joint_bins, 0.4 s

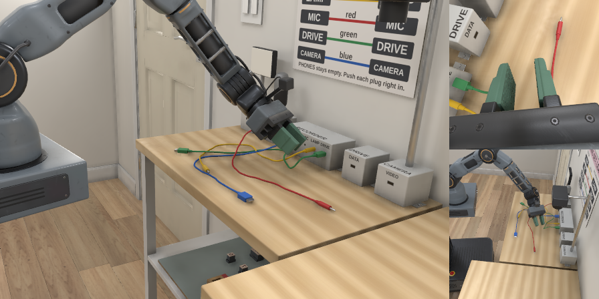R joints 15 48 92 -85 46 -51, 580 -279 895, 20 -79 -58, -97 -24 0, 28. Torso joints 494. Base. Camera -178 -873 1207, 64 69 -33, 74 -67 3

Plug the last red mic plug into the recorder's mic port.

148 146 102 157 150 122 75 128 128 128 128
